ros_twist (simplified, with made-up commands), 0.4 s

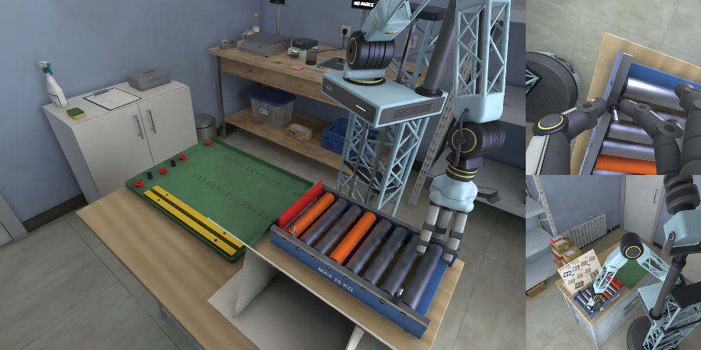R 210 576 96, 7 6 -100, 74 67 9, 16, tips 0 -21 175, 30 95 176, 0 18 178, -30 95 176. Base. Camera 860 930 715, -30 -74 -60, -93 38 0

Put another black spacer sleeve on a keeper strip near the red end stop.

twist: {linear: {x: 0.000, y: 0.000, z: 0.021}, angular: {x: 0.00, y: 0.00, z: 0.00}}
gripper: {position: 0.027}
thumb: {thumb_x: 0.000, thumb_y: -0.010, thumb_z: 0.000}
index: {index_x: 0.000, index_y: 0.048, index_z: -0.026}
middle: {middle_x: 0.000, middle_y: 0.015, middle_z: 0.000}
ring: {ring_x: 0.000, ring_y: 0.044, ring_z: -0.025}
cmd_vel: {linear: {x: 0.000, y: 0.000}, angular: {z: 0.000}}
